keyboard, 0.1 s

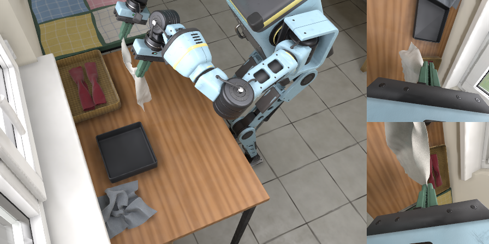R -218 871 977, -43 89 -19, -82 -46 -33, 2. L -143 872 796, -43 89 -18, -82 -46 -34, 2. Base. Camera 1148, 0 83 56, 100 0 0

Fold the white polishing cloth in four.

R> a6 f6 s1 x2 L> a5 f6 s3 z2
